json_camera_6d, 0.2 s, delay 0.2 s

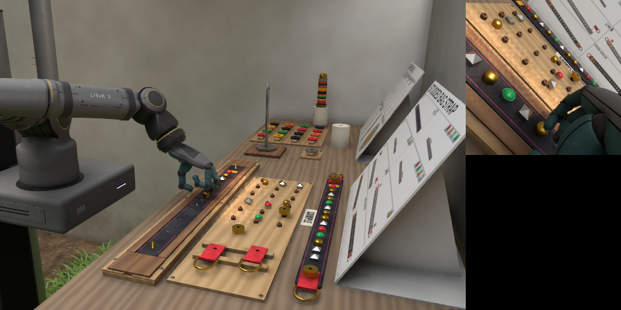R -74 83 905, 0 96 28, 95 9 -30, 16, tips 14 19 91, 14 58 89, 5 37 62. Base. Camera 1140, 1 -96 -28
{"arm": {"position": [-0.074, 0.083, 0.905], "rotation": [0.316, -0.268, 0.910, 0.949, 0.086, -0.304], "gripper": 0.016, "thumb": [0.014, 0.019, 0.091], "index": [0.014, 0.058, 0.089], "middle": [0.005, 0.037, 0.062]}, "base": [0.000, 0.000, 0.000]}

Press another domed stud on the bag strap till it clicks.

{"arm": {"position": [-0.075, 0.091, 0.907], "rotation": [0.316, -0.268, 0.910, 0.949, 0.097, -0.301], "gripper": 0.018, "thumb": [0.014, 0.019, 0.091], "index": [0.013, 0.062, 0.095], "middle": [0.005, 0.037, 0.062]}, "base": [0.000, 0.000, 0.000]}
